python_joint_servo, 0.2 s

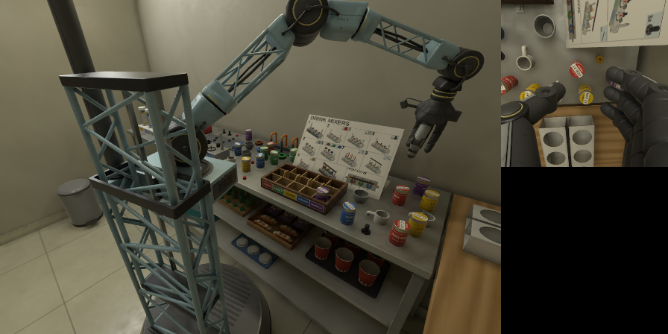R joints 45 45 -26 70 27 73 -56, 501 -674 1038, 10 10 -99, 95 -31 6, 56, tips 0 -40 176, 30 38 178, 0 39 178, -30 38 178. Torso joints 478. Base. Camera -435 -510 1367, 78 43 -46, 47 -88 -3
arm.servo_j([0.793, 0.794, -0.445, 1.216, 0.469, 1.270, -0.970])
arm.gripper.move(0.056)
arm.move_thumb(0.000, -0.040, 0.176)
arm.move_index(0.030, 0.038, 0.178)
arm.move_middle(0.000, 0.039, 0.178)
arm.move_ring(-0.030, 0.038, 0.178)
torso.move(0.478)
base.move(0.000, 0.000, 0.000)

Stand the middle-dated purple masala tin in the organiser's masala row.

arm.servo_j([0.814, 0.905, -0.446, 1.015, 0.519, 1.340, -0.790])
arm.move_index(0.030, 0.038, 0.179)
arm.move_ring(-0.030, 0.038, 0.177)
